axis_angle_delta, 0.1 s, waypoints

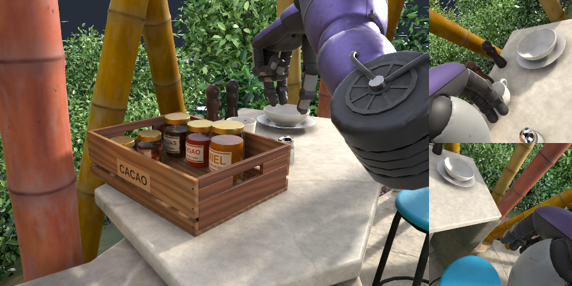R 660 63 236, 0 0 -100, 100 0 0, 168, tips 26 -18 216, 37 182 218, 7 183 219, -22 184 213, -49 181 180. L 822 558 180, -2 0 -100, -99 -15 2, 77, tips 26 -30 217, 41 -134 219, 11 -134 219, -17 -70 116, -37 -68 104. Camera -56 1004 392, 91 -26 -32, -27 -96 1

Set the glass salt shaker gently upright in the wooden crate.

right position: 0.0 0.1 0.0; rotation: -0.26 0.91 0.32 0.1
left position: 1.4 -0.9 -2.8; rotation: 0.07 -0.28 -0.96 3.9; gripper: 7.8; thumb: 0.0 0.1 0.0; index: 0.0 0.0 0.0; middle: 0.0 0.1 0.0; ring: 0.0 0.0 0.0; little: 0.0 0.0 -0.1
